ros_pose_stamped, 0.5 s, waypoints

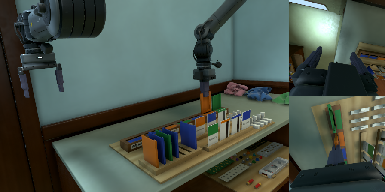R 427 -400 132, 0 0 -100, -100 0 0, 1. L 526 277 259, 0 0 -100, 0 -100 0, 94. Base. Camera -225 380 349, 82 -54 -20, -56 -82 -9
right_pose: {position: {x: 0.4271, y: -0.3998, z: 0.1322}, orientation: {x: 0.707, y: -0.707, z: 0.001, w: 0.002}}
right_gripper: {position: 0.0014}
left_pose: {position: {x: 0.5257, y: 0.2765, z: 0.2593}, orientation: {x: 1.000, y: 0.000, z: 0.000, w: 0.000}}
left_gripper: {position: 0.0940}
base: {forward: 0.0000, left: 0.0000, turn_left: 0.000}

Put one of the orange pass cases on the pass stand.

right_pose: {position: {x: 0.4272, y: -0.3993, z: 0.1114}, orientation: {x: 0.707, y: -0.707, z: 0.001, w: 0.002}}
right_gripper: {position: 0.0000}
left_pose: {position: {x: 0.5257, y: 0.2766, z: 0.2594}, orientation: {x: 1.000, y: 0.000, z: 0.000, w: 0.000}}
base: {forward: -0.0002, left: -0.0002, turn_left: 0.000}
